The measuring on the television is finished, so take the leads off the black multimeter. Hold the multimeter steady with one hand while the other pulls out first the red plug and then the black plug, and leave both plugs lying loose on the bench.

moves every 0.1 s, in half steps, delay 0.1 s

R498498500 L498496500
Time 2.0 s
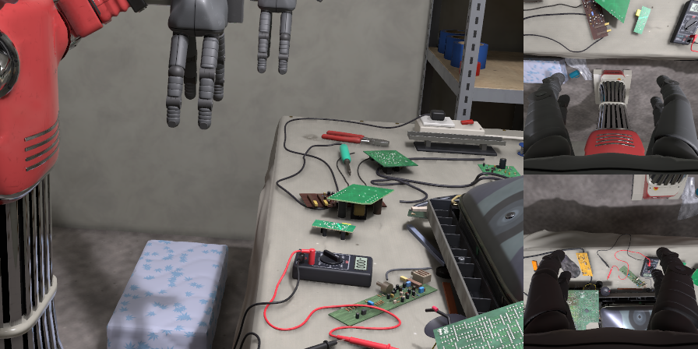C518 R482558500500600500505500600126t518426647i518574647m482574647r482426647e408528482 L508565622499600499495499400126t518574647i518426647m482426647r482574647e468521692

Lt500502499i500498499m500498499r500502499
Lt500510495i500490495m500490495r500510495
R498496500 Lt500519488i500480489m500480489r500520489
Lt500522484i500476485m500476485r500524485
Lt500517486i500481487m500481487r500519487
hold
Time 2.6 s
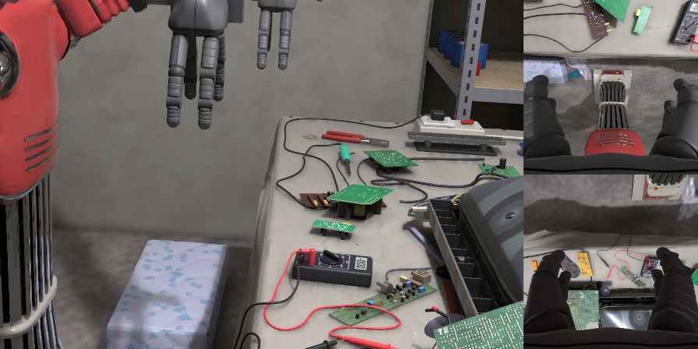C518 R482558501500600500505500600126t518426647i518574647m482574647r482426647e408528482 L508565622499600499495499400126t518596633i518405635m482405635r482595635e468521692

Li500496496m500496496r500504496
hold
hold
R503502505500500498500t500504500i500496500m500496500r500504500 L503500489496498499500
R512510514501500494500t500507500i500493500m500493500r500507500e509514496 L512502472489496497500
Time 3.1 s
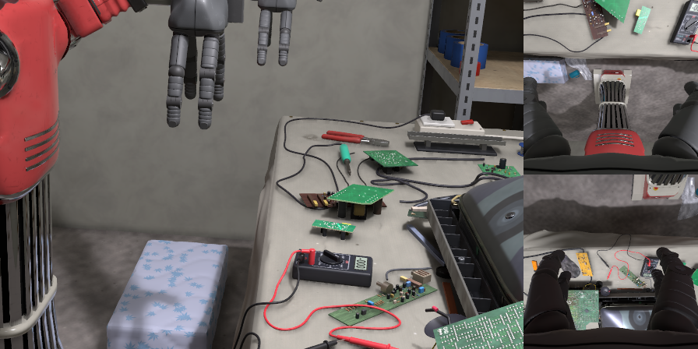C518 R482558501500600500505500600126t518426647i518573647m482573647r482427647e408528482 L509565622499600499495499400126t518601627i518398629m482398629r482602629e468521692

R522520523500500490500t500510500i500491500m500491500r500509500e515526492 L520506456483494496500
R528526530499500488500t500510500i500490500m500490500r500510500e517526494 L527508442478492495500
R536532538499498488500t500508500i500490500m500490500r500510500e518516500 L534514430476492494500
R540536544501498487500t500506500i500489500m500489500r500511500 L537516423473492492500
R545540547501500485500t500505500i500489500m500489500r500511500 L538520419471490493500
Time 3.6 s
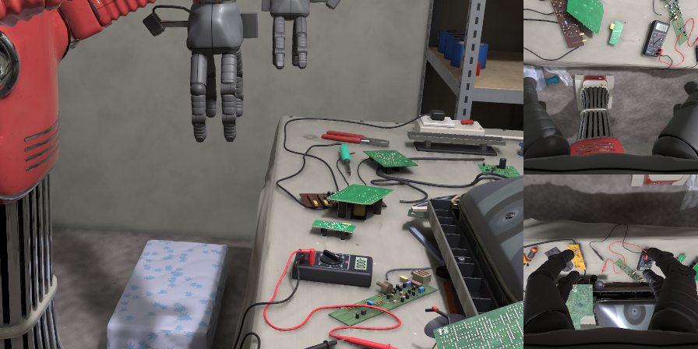C518 R490566508509600500504500600102t518441647i518558647m482558647r482442647e411533481 L516568607504598482501482402126t518601627i518398629m482398629r482602629e471525687

R547544550500500484500t500506500i500489500m500489500r500511500 L540522412469490493500
R548546552500500484500t500507500i500489500m500489500r500511500 L542526411469490493500
R548548552500498484500t500508500i500489500m500489500r500511500 L542526411469490491500
R550550552500498482500t500508500i500489500m500489500r500511500 L541528409467488492500
R550552552500500482500t500508500i500489500m500489500r500511500 L543528409467488492500
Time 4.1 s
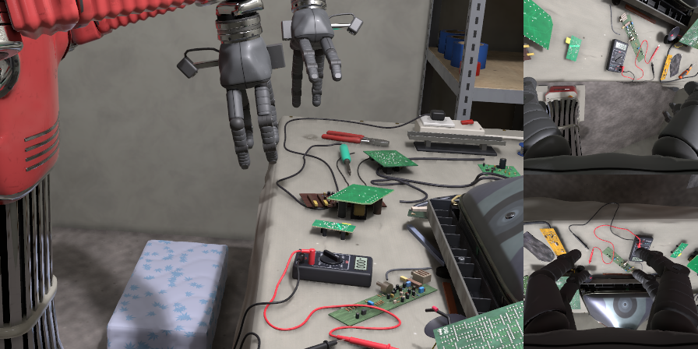C518 R504579522523597499504500600074t518452647i518541647m482541647r482458647e418534483 L528575582513589457508455411126t518601627i518398629m482398629r482602629e475534677

R547554550500500484500t500508500i500489500m500489500r500511500 L542530413467488492500
R547556550500498484500t500508500i500488500m500488500r500512500e535504516 L541532416467490492500
R545554549500498484500t500509500i500488500m500488500r500512500e533500519 L538534421467490492500
R541552548500498482500t500510499i500494499m500494499r500506499 L535534423467488492500
R537554542500500484500t500511499i500494499m500494499r500506499 L534534430469488491500
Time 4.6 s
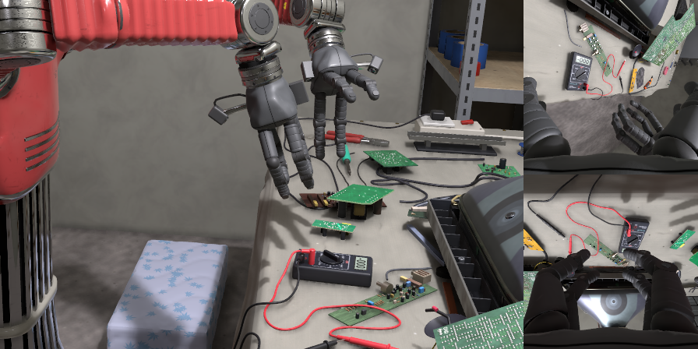C518 R518594535537593499503500600044t518465647i518525647m482525647r482475647e428534488 L539584559523572435513431429126t518601627i518398629m482398629r482602629e478548665

R536552536500500484500t500511500r500504500 L532532437469490491500
R531552534500498484500t500505500i500499500m500499500r500501500 L527536442469490491500
R526550531500498484500t500510498i500483495m500483495r500517495 L525536451471490493500
R518548524501500485500t500501500i500499500m500499500r500501500e521532503 L521534460471490493500
R513546517501500487500t500503501i500502501m500502501e516538498 L517532469473490492500
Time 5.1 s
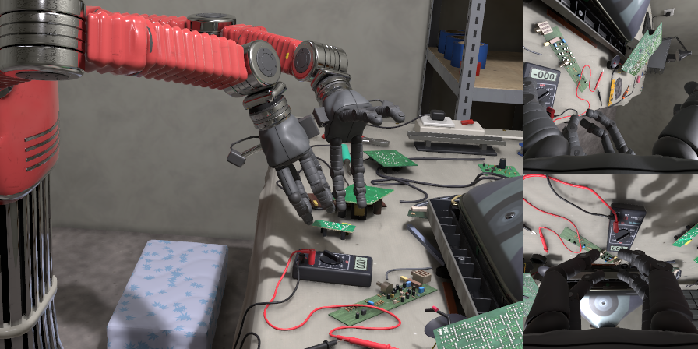C518 R527608544550587499502500600018t518480646i518514644m482514644r482486645e436538492 L547593544534551421514414451126t518601627i518398629m482398629r482602629e477562656

R507538511499500488500t500500501e509534496 L512528481478490493500
R501528506499500488500e502532491 L506526490480492495500
R499514502 L502514500485496498500
L499504502
R500498500500498498500
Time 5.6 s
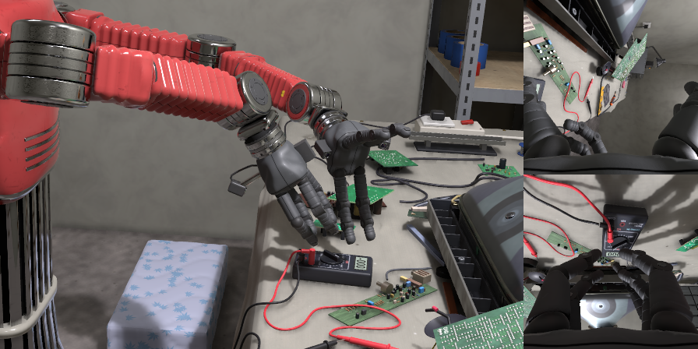C518 R529617546557582499502500600024t518480647i518520646m482520646r482481647e439547491 L550600540541535416513406468126t518601627i518398629m482398629r482602629e477573655

hold
R498496499500500500500
hold
R498496500
hold
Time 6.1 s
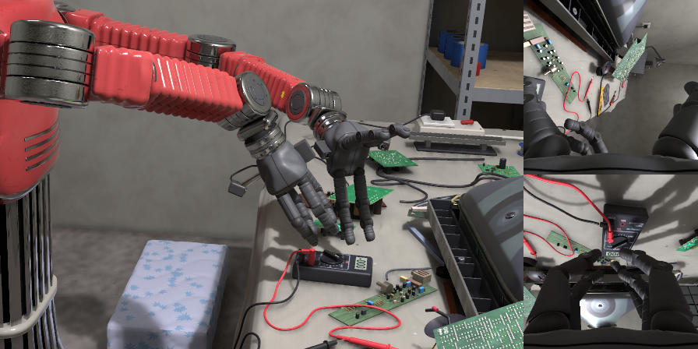C518 R529616546558582499502500600024t518480647i518520646m482520646r482480647e439547491 L550600540541535416513406468126t518601627i518398629m482398629r482602629e477574655

hold
R498494500 L496494501
L496492501
hold
hold
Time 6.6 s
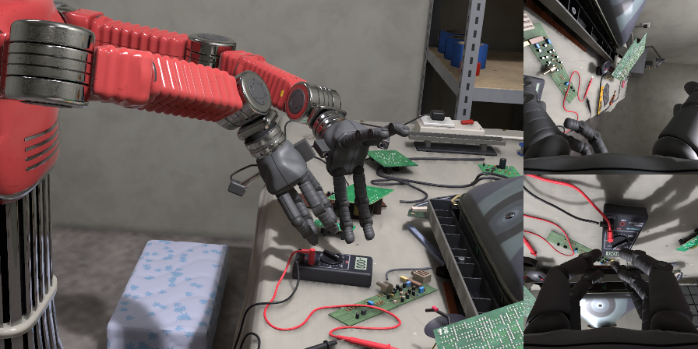C518 R529616546558582499502500600024t518480647i518520646m482520646r482480647e439547491 L550599540541535416513406468126t518601627i518398629m482398629r482602629e477573656

hold
R498500500 L500506500
R499504502 L502516500
R500508502 L500522500500500498500
R500510500 L498522500
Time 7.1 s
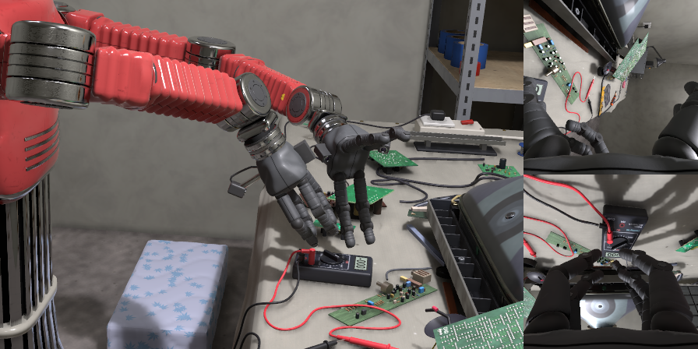C518 R529617547558582499502500600024t518480647i518520646m482520646r482480647e439547491 L550602540541535416513406467126t518601627i518398629m482398629r482602629e477575655

R498512500 L498520500
R498512500e501514496 L498516499
R498514500e500524498 L498514500
R498512499e501522498 L498512500
R498510499 L498514500
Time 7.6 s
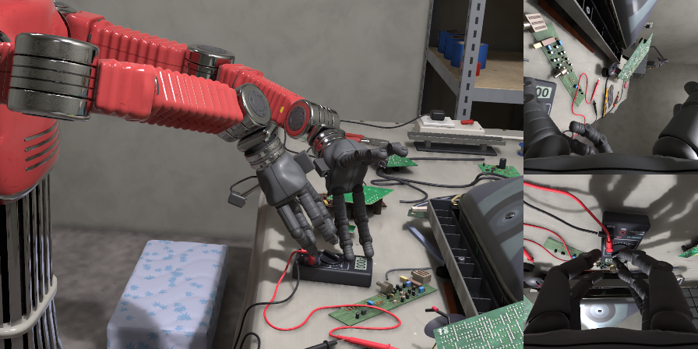C518 R529622547557582499502500600024t518480647i518520646m482520646r482480647e440550491 L550607540541534416512406468126t518601627i518398629m482398629r482602629e476579654

R498508500 L498520499
R500510500 L498530499
R502508500 L500536498i500499499m500496497
L499536496i500497498
Li500495496m500492493
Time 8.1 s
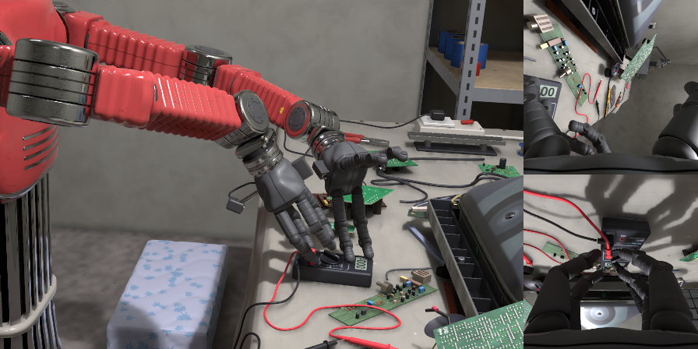C518 R528624547558582499502500600024t518480647i518520646m482520646r482480647e440553490 L550609541541537417514407466126t518601627i518402632m482404634r482602629e475579653

Li500493495m500490492
Li500492493m500488490
Li500491492m500487489
Li500490491m500486488
R505500497 Li500489490m500485486
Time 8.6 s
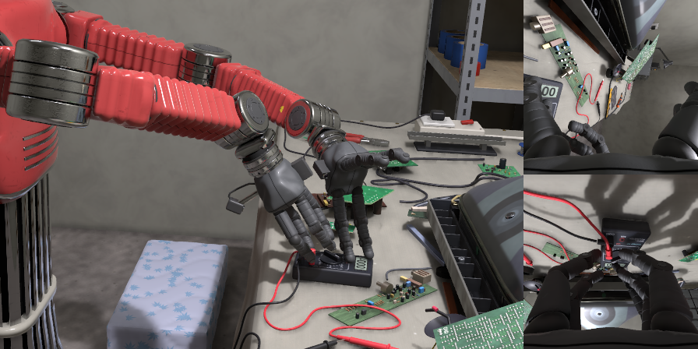C518 R528624547558582499502500600024t518480647i518520646m482520646r482480647e440553490 L550609541541538417515408464126t518601627i518402632m482404634r482602629e475578652

R507502496 Li500489490m500484485
Li500489489m500483484
Li500488489m500483483
Li500488489m500482482
Li500488489m500482481
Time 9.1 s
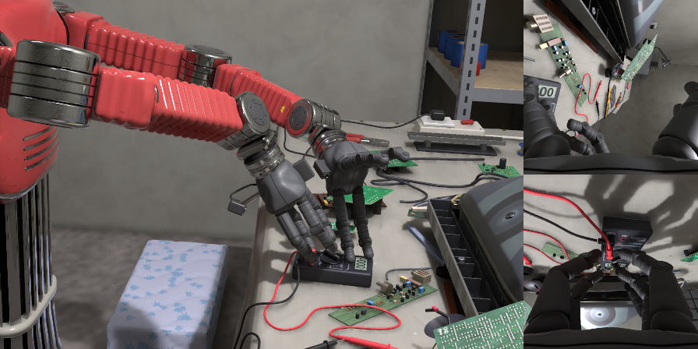C518 R529624547558582499502500600024t518480647i518520646m482520646r482480647e440553491 L550609540541537417514407465126t518601627i518400631m482402633r482602629e475579652

Rt500502500i500498500m500498500r500502500 Li500488488m500482480
Rt500505500i500495500m500495500r500505500 Lm500482479
Li500488487m500482478
Rt500505500i500495500m500495500r500505500 Li500489487m500481477
Rt500505500i500495500m500495500r500505500 Li500489487m500481477
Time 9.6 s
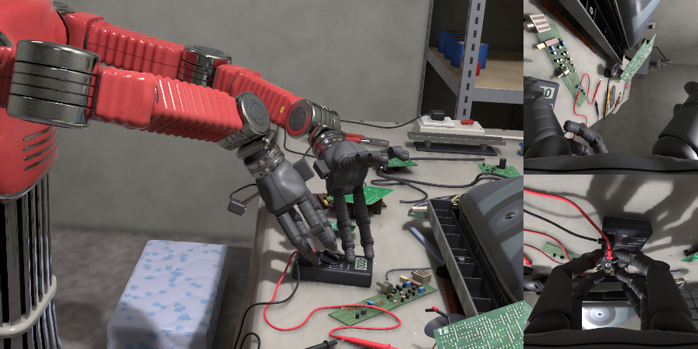C518 R529624547558582499502500600015t518485647i518515646m482515646r482485647e440553491 L550608540541536416513407466126t518601627i518398630m482401632r482602629e475579652

Rt500505500i500495500m500495500r500505500 Li500489486m500482477
Rt500505500i500495500m500495500r500505500 Li500489485m500484478
Rt500499500i500495500m500495500r500505500 Li500489485m500485480
Ri500500499m500495500r500505500 Li500489484m500487481
Ri500500499m500495500r500505500 Li500488483m500487481
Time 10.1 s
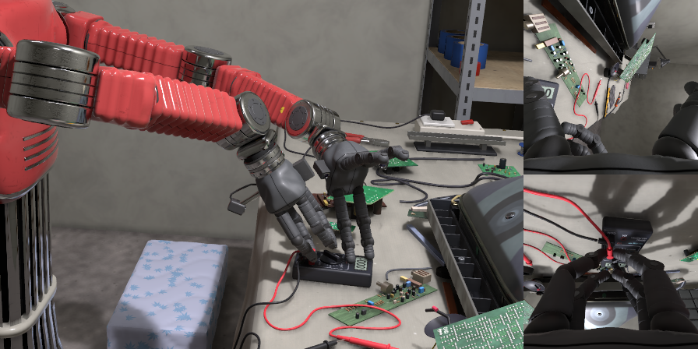C518 R529624547558582499502500600007t518487647i518511647m482508647r482492647e440553491 L550608540541536416513407466126t518601627i518398630m482401632r482602629e475579652

Rt500514494i500483492m500485492r500515492 Li500488483m500487481
Rt500525488i500468482m500472481r500528481 Li500488483m500487481
Rt500530483i500461473m500464472r500536472 Li500488483m500487481
R502496500m500465474r500535474 Li500488483m500487481
R502490500t500528483m500466475 Li500488483m500487481
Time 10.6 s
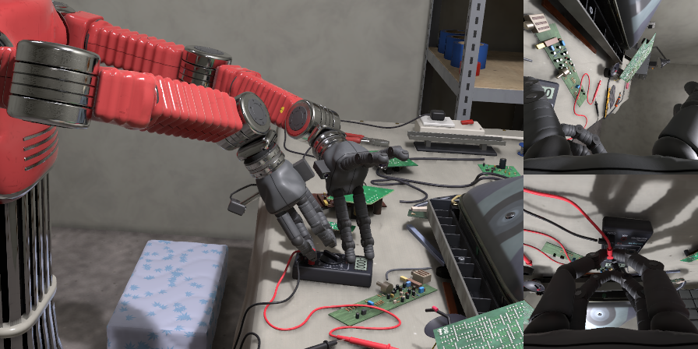C518 R529624546558582499502500600003t518490646i518509646m482505645r482495645e440553491 L550608540541536416513407466126t518601627i518398630m482401632r482602629e475579652

R502486500r500534475 Li500488483m500487481
R502482500 Li500488483m500487481
R500480498 Li500488483m500487481
R501482498 Li500488483m500486481
R504480499 Li500488483m500486481
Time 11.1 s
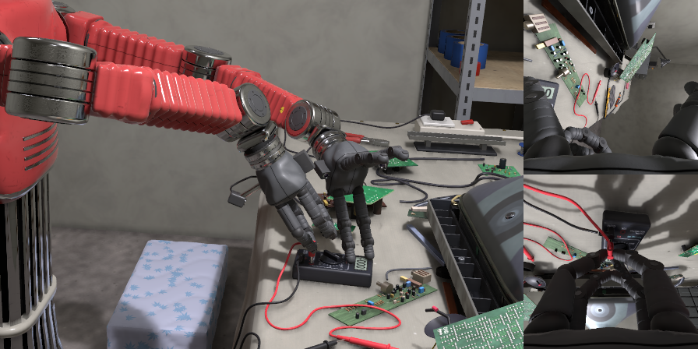C518 R529620547558582499502500600003t518491646i518509646m482505645r482495645e440552490 L550608540541536416513407466126t518601627i518398630m482401632r482602629e475579652

R504482499 Li500488483m500486481
R502486500 Li500488483m500486481
R501492498 Li500488483m500486481
R503496497 Li500488483m500486481
Li500488483m500486481
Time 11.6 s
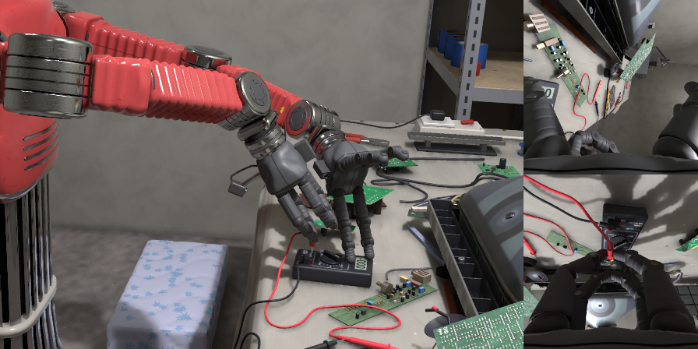C518 R529616546558582499502500600003t518491646i518509646m482505645r482495645e439550490 L550608540541536416513407466126t518601627i518398630m482401632r482602629e475579652

Li500488483m500486481
R502500500 Li500488483m500486481
Li500488483m500486481
Li500488483m500486481
R502502500 Li500488483m500486481
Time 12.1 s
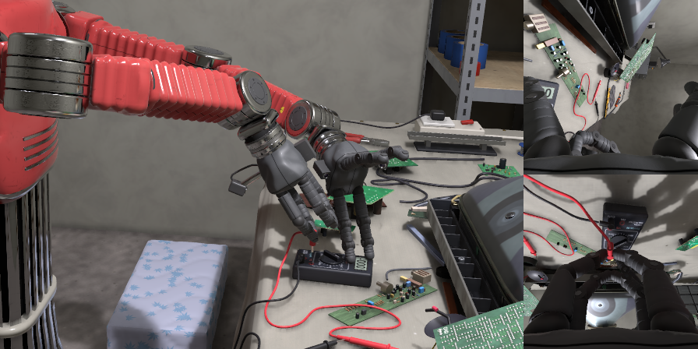C518 R529616546558582499502500600003t518491646i518509646m482505645r482495645e439550490 L550608540541536416513407466126t518601627i518398630m482401632r482602629e475579652

Li500488483m500486481
Li500488483m500486481
Li500488483m500486481
Li500488483m500486481
Li500488483m500486481
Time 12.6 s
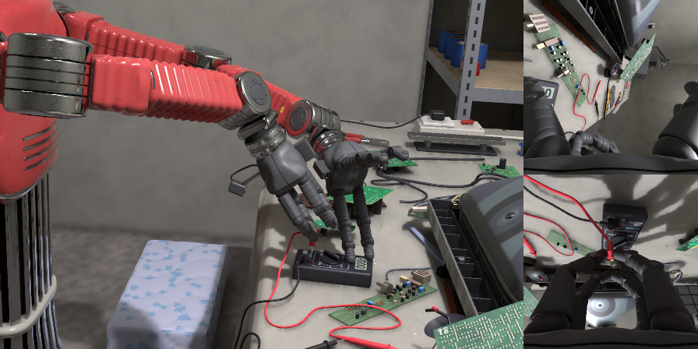C518 R529616547558582499502500600003t518491646i518509646m482505645r482495645e439550490 L550608540541536416513407466126t518601627i518398630m482401632r482602629e475579652

R499500496500494500500 Li500488483m500486481
R492502492500484500500 Li500488483m500486481
R482504484500476502500 Li500488483m500486481
R476506479500470502500e454504470 Li500488483m500486481
R471510476500466500500 Li500488483m500486481
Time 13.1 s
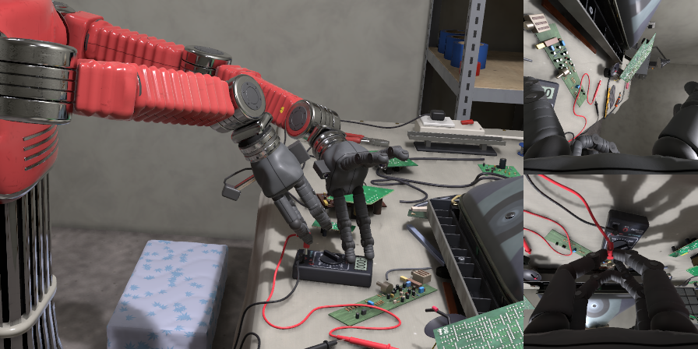C518 R526617545557582506489500599003t518491646i518509646m482505645r482495645e435552487 L550608540541536416513407466126t518601627i518398630m482401632r482602629e475579652

R469518475500464500500 Li500488483m500486481
R471528476500464502500 Li500488483m500486481
R477534481500464502500 Li500488483m500486481
R486536487500464502500 Li500488483m500486481
R494536491500466500500 Li500488483m500486481
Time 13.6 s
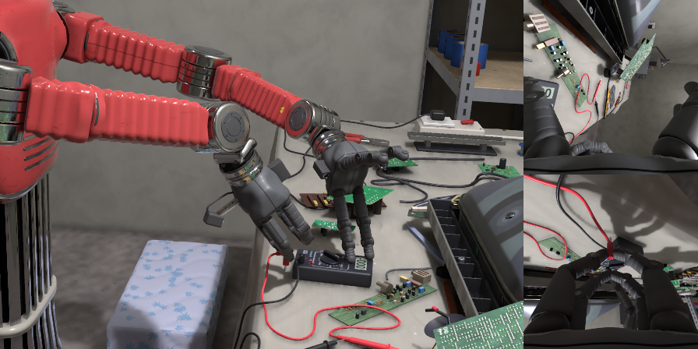C518 R518623540552582525457500590003t518491646i518509646m482505645r482495645e423556479 L550608540541536416513407466126t518601627i518398630m482401632r482602629e475579652

R497528497500468500500 Li500488483m500486481
R500520498500472500500 Li500488483m500486481
R501512498500482500500 Li500488483m500486481
R502506500500492500500 Li500488483m500486481
Li500488483m500486481
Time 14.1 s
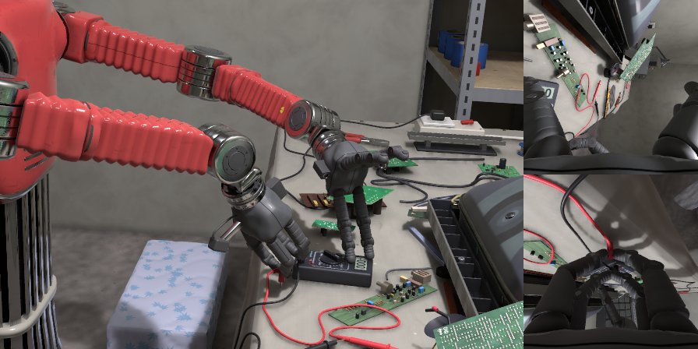C518 R517628540545582536438500578003t518491646i518509646m482505645r482495645e422559479 L550608540541536416513407466126t518601627i518398630m482401632r482602629e475579652

Li500488483m500486481
Rt500526485i500463475m500467477r500533477 Li500488483m500486481
Rt500513494i500480491m500483491r500517491 Li500488483m500486481
Rt500500499i500499500m500499500r500501500 Li500488483m500486481
Rt500499500i500501500m500501500r500499500 Li500488483m500486481
Li500488483m500486481
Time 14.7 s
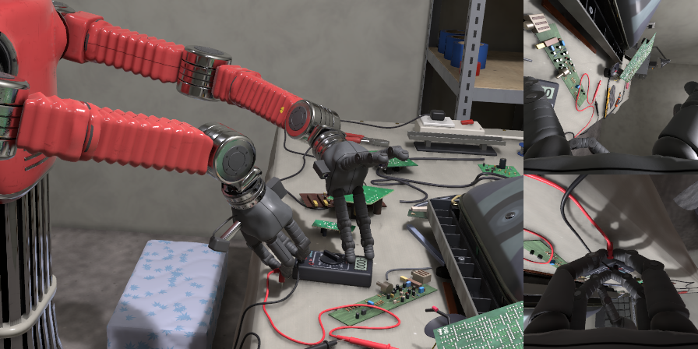C518 R517628540545582536438500578006t518489646i518510647m482506646r482494646e422559479 L550608540541536416513407466126t518601627i518398630m482401632r482602629e475579652

Rt500500499i500500499m500500499r500500499 Li500488483m500486481
Rt500499499i500500499m500500499r500500499 Li500488483m500486481
Rt500495500i500504500m500505500r500495500 Li500488483m500486481
Rt500490501i500510500m500511501r500489501 Li500488483m500486481
Rt500493501i500508500m500511501r500489501 Li500488483m500486481
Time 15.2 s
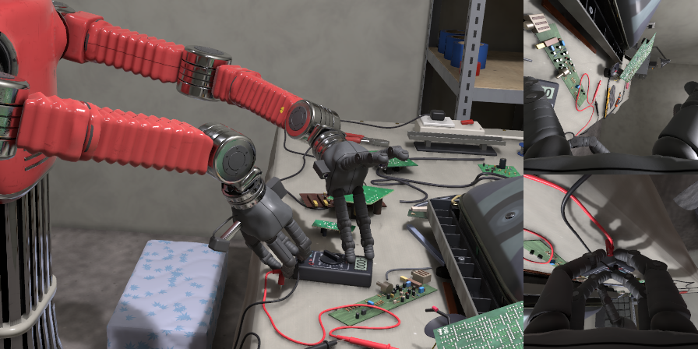C518 R517628540545582536438500578013t518485646i518514646m482510645r482490645e422559479 L550608540541536416513407466126t518601627i518398630m482401632r482602629e475579652

Rt500497500i500504500 Li500488483m500486481
Rr500496500 Li500488483m500486481
Rm500502500 Li500488483m500486481
Li500488483m500486481
Li500488483m500486481
Li500488483m500486481
Li500488483m500486481
Li500488483m500486481
R504498499500496502500 Li500488483m500486481
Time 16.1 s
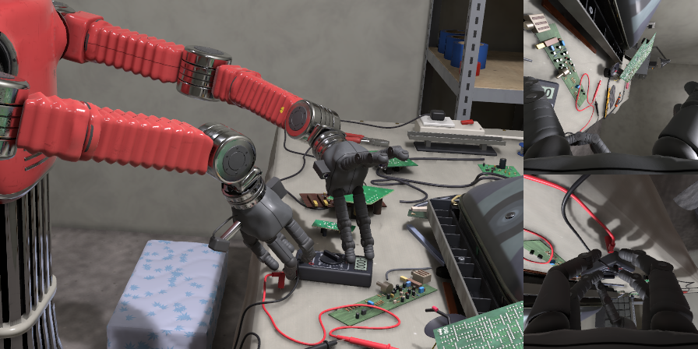C518 R517628540545582536438500578024t518480646i518520646m482520646r482480646e422559479 L550608540541536416513407466126t518601627i518398630m482401632r482602629e475579652

R502492500500488502500e502492501 Li500488483m500486481
R504482501500480502500 Li500488483m500486481
R505472505500476502500 Li500488483m500486481
R511470510500472502500 Li500488483m500486481
R517468518500468502500 Li500488483m500487481
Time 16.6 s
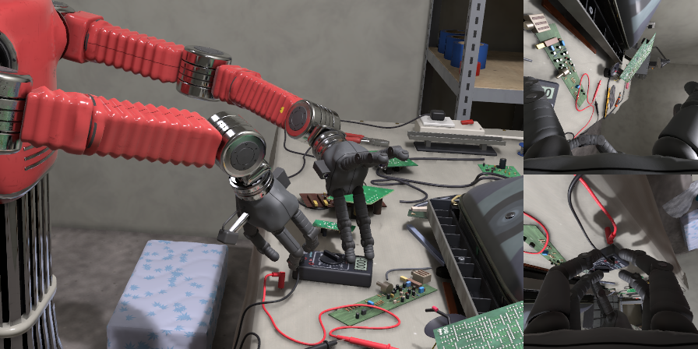C518 R517623541538582542427499568024t518480646i518520646m482520646r482480646e423558479 L550608540541536416513407466126t518601627i518398630m482401632r482602629e475579652

R523474525500466502500 Li500488483m500486481
R529486532500466502500 Li500488483m500486481
R526506531502468501500 Li500488483m500486481
R523520525502468501500 Li500488483m500486481
R514528515502470501500 Li500488483m500486481
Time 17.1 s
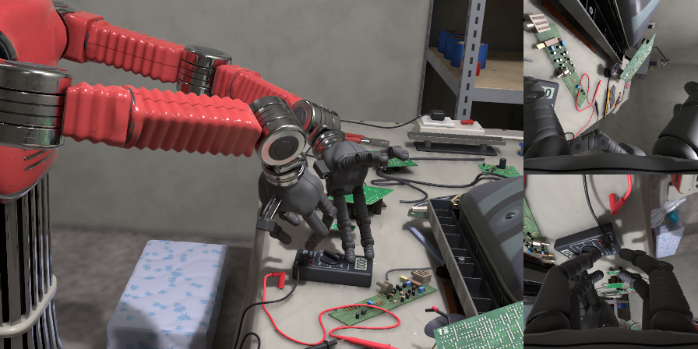C518 R522620548523582553410498543024t518480646i518520646m482520646r482480646e433558485 L550608540541536416513407466126t518601627i518398630m482401632r482602629e475579652

R508530506500474500500 Li500488483m500486481
R504524499500484500500 Li500488483m500486481
R502516500 Li500488483m500487481
R501510498500498500500 Li500488483m500486481
Li500488483m500486481
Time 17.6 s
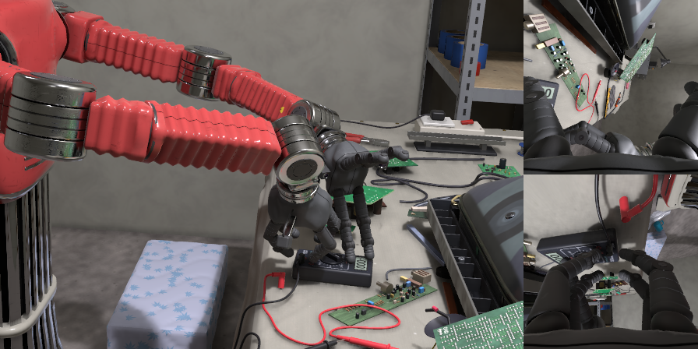C518 R523626550514582556404497528024t518480646i518520646m482520646r482480646e440562489 L550608540541536416513407466126t518601627i518398630m482401632r482602629e475579652

Li500488483m500486481
Li500488483m500487481
Ri500501500 Li500488483m500486481
Rt500503500i500497500m500497500r500503500 Li500488483m500486481
Rt500504500i500496500m500496500r500504500 Li500488483m500486481
Rt500504500m500496500r500504500 Li500488483m500486481
Rt500504500i500496500m500496500r500504500 Li500488483m500486481
Rt500504500i500496500m500496500r500504500 Li500488483m500486481
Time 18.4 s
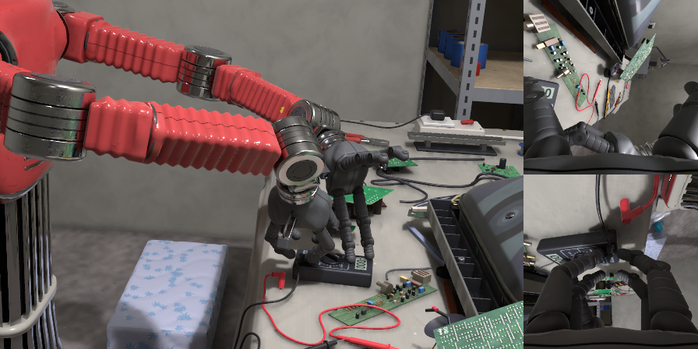C518 R523626550514582556404498528016t518484646i518516646m482516646r482484646e440562489 L550608540541536416513407466126t518601627i518398630m482401632r482602629e475579652

Rt500504500i500496500m500496500r500504500 Li500488483m500486481
Rt500504500i500496500m500496500r500504500 Li500488483m500486481
Rt500499500i500496500m500496500r500504500 Li500488483m500486481
Rt500499500i500496500m500496500r500504500 Li500488483m500486481
Ri500501500m500496500r500504500 Li500488483m500486481
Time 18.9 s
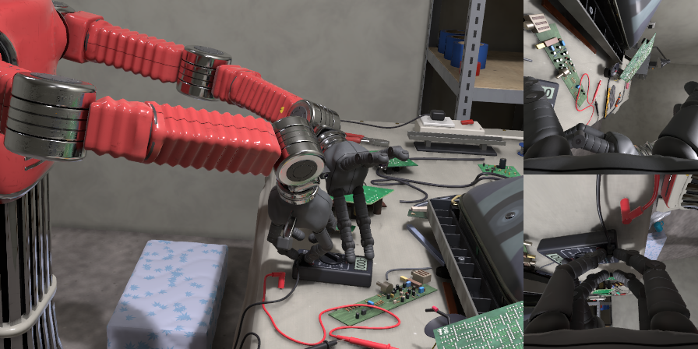C518 R523626550514582556404498528008t518487647i518511647m482510646r482490646e440562489 L550608540541536416513407466126t518601627i518398630m482401632r482602629e475579652

Ri500501500m500496500r500505500 Li500488483m500486481
Rm500495500 Li500488483m500486481
Rt500512495i500483492m500485492r500515492 Li500488483m500486481
Rt500522489i500468483m500471482r500528482 Li500488483m500486481
Rt500528484i500461474m500464473r500537473 Li500488483m500486481
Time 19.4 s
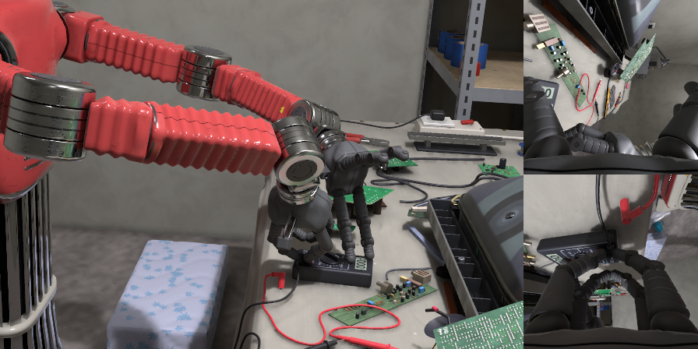C518 R523626550514582556404498528005t518489646i518509646m482505646r482494646e440562489 L550608540541536416513407466126t518601627i518398630m482401632r482602629e475579652

Ri500463475r500535474 Li500488483m500486481
R504498499r500535474 Li500488483m500486481
R504494499 Li500488483m500487481
R504490499 Li500488483m500486481
R502486500 Li500488483m500486481
R502478500 Li500488483m500487481
R502472500 Li500488483m500487481
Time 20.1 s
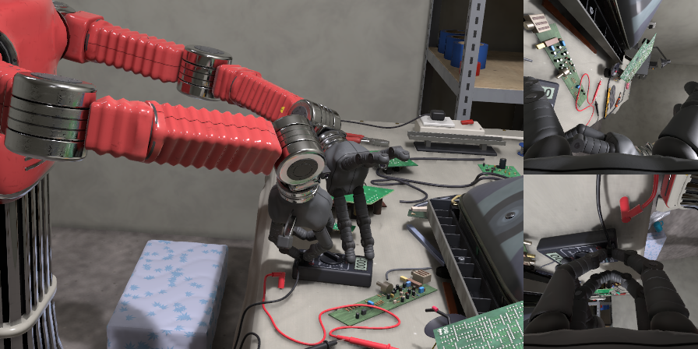C518 R523624550514582556404498528003t519489646i518508646m482505645r482495645e440562489 L551608540541537417513407466126t518601627i518398630m482401632r482602629e475579652

R501484498 Li500488483m500486481
R503484497 Li500488483m500486481
R501484498 Li500488483m500486481
R501488498 Li500488483m500486481
R502494500 Li500488483m500486481
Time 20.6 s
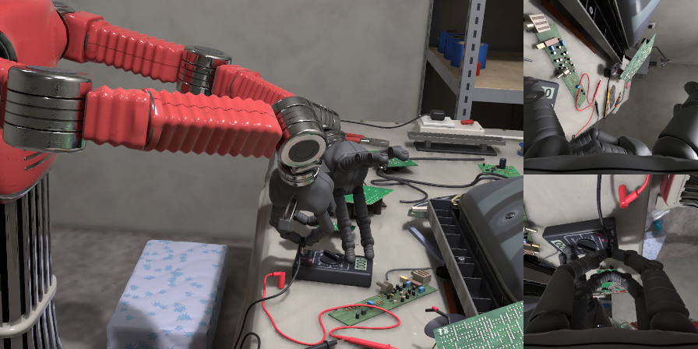C518 R523618550514582556404498528003t519489646i518508646m482505645r482495645e439560489 L550608540541536416513407466126t518601627i518398630m482401632r482602629e475579652

Li500488483m500486481
Li500488483m500486481
Li500488483m500486481
Li500488483m500486481
R504502493500502500500 Li500488483m500486481
R508502484500506500500e498490499 Li500488483m500486481
R512504472500508500500e493494496 Li500488483m500486481
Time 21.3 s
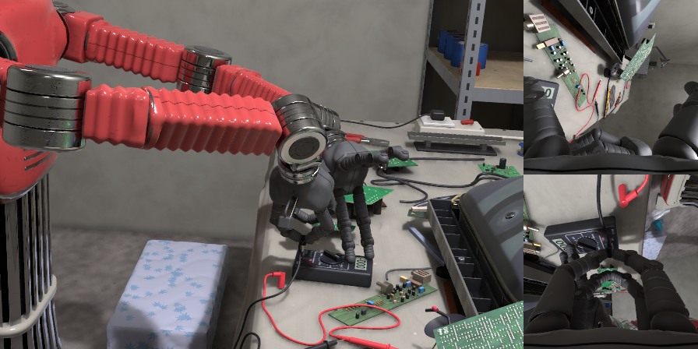C518 R523618549515582556404498529003t519489646i518508646m482505645r482495645e439560488 L550608540541536416513407466126t518601627i518398630m482401632r482602629e475579652

R516504463500510500500 Li500488483m500486481
R518510454500512500500 Li500488483m500486481
R521514450500512498500 Li500488483m500486481
R519524452500512498500 Li500488483m500486481
R517532461498512500500 Li500488483m500486481
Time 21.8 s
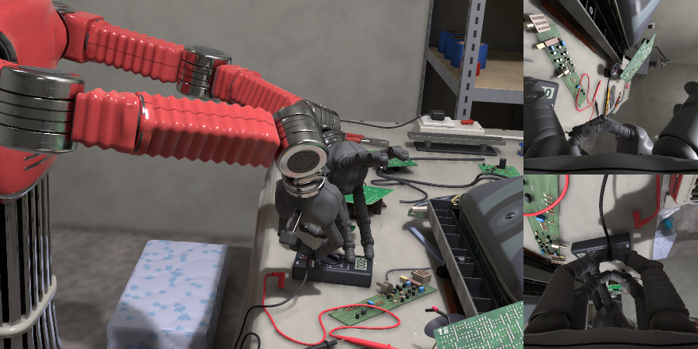C518 R527620538521582554407499538003t519489646i518508646m482505645r482495645e437560487 L550608540541536416513407466126t518601627i518398630m482401632r482602629e475579652

R513536470498512500500 Li500488483m500486481
R510536481500512498500 Li500488483m500486481
R505534488500510498500 Li500488483m500486481
R503522497500508498500 Li500488483m500486481
R502512500500506500500 Li500488483m500486481
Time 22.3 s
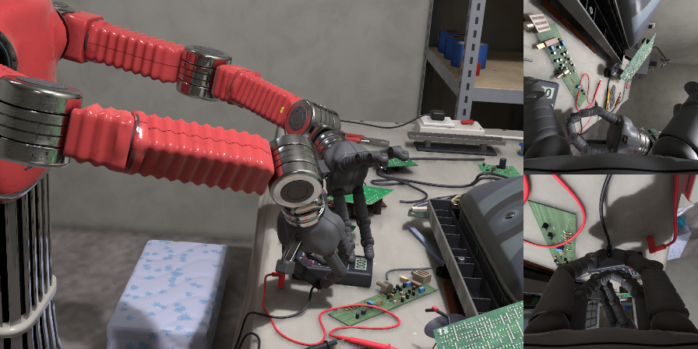C518 R530629533527582551412500547003t519489646i518508646m482505645r482495645e436563486 L550608540541536416513407466126t518601627i518398630m482401632r482602629e475579652

R502506500 Li500488483m500486481
Li500488483m500486481
Li500488483m500486481
Rt500525485i500464476m500467476r500534476 Li500488483m500486481
Rt500513494i500481491m500482491r500518491 Li500488483m500486481
Rt500499500i500499500m500499500r500501500 Li500488483m500486481
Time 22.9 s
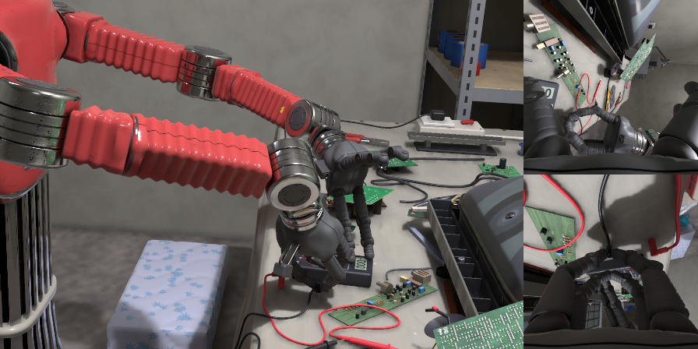C518 R530630533528582550413500549003t519489646i518508646m482505645r482495645e435564486 L550608540541536416513407466126t518601627i518398630m482401632r482602629e475579652

Ri500501500m500501500r500499500 Li500488483m500486481
Li500488483m500486481
Rt500500499i500500499m500500499r500500499 Li500488483m500486481
Rt500499499i500500499m500501499r500500499 Li500488483m500486481
Rt500495500i500505500m500505500r500495500 Li500488483m500486481
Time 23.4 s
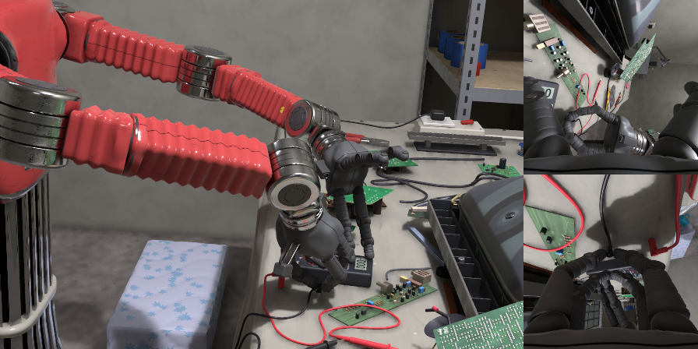C518 R530630533528582550413500549008t519487646i518511646m482507646r482493646e435564486 L550608540541536416513407466126t518601627i518398630m482401632r482602629e475579652

Rt500490500i500510500m500511500r500489500 Li500488483m500486481
Rt500493501i500508501m500511501r500489501 Li500488483m500486481
Rt500497501r500492501 Li500488483m500486481
Rt500501501 Li500488483m500486481
Rt500502500 Li500488483m500486481
